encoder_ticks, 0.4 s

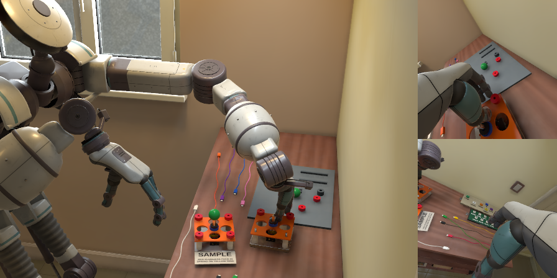R joints 83 65 -30 126 -113 98 -135, 617 -332 319, 0 0 -100, 100 0 0, 119, tips 21 -14 152, 30 130 154, 6 130 155. L joints 117 17 -108 65 78 -107 145, 854 153 70, -1 2 -100, 15 -99 -2, 22, tips 13 -37 152, 33 -80 154, 9 -79 153. Torso joints 466. Base. Camera 1217 -1279 1059, -35 82 -45, 92 40 1
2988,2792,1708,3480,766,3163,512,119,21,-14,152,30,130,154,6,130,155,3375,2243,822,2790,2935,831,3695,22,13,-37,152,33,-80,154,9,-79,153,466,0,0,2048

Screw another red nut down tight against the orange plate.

2985,2794,1709,3480,767,3160,512,119,21,-14,152,30,130,154,6,130,155,3373,2239,821,2780,2939,827,3695,22,21,-35,153,34,-80,154,9,-80,155,467,0,0,2048
